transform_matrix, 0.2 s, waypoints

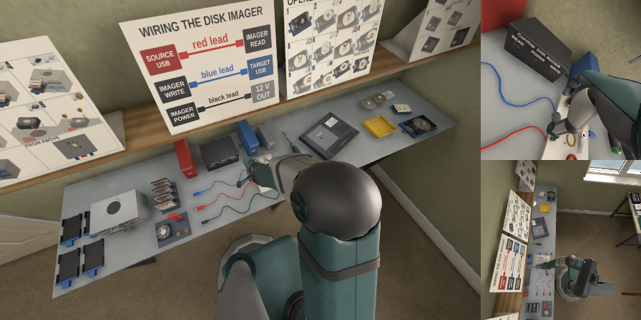R 119 518 71, 0 0 -100, 15 99 0, 27, tips 16 18 107, 16 76 107, 6 43 74. Base. Head 68 62. Camera -36 233 801, 18 43 -88, 93 -38 0
matrix: -0.989 0.150 -0.005 0.119 0.150 0.989 -0.002 0.518 0.004 -0.002 -1.000 0.071; gripper: 0.027; thumb: 0.016 0.018 0.107; index: 0.016 0.076 0.107; middle: 0.006 0.043 0.074
base: 0.000 0.000 0.000
head: 1.186 1.083

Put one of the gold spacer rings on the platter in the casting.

matrix: -0.939 0.339 -0.065 0.167 0.338 0.941 0.029 0.503 0.071 0.005 -0.997 0.069; gripper: 0.028; index: 0.016 0.077 0.107
base: 0.000 0.000 -0.001
head: 1.184 1.082
